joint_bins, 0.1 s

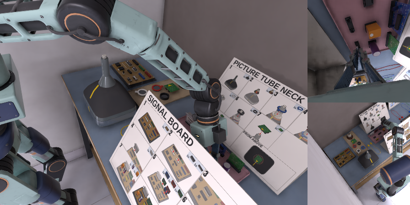R joints 46 72 26 67 -67 47 -82, 557 -446 49, 1 -43 -90, 100 2 0, 5. Torso joints 422. Base. Camera 181 -629 624, 43 64 -64, 86 -51 6

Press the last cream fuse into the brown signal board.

128 128 128 128 128 128 128 0 128 128 128 128
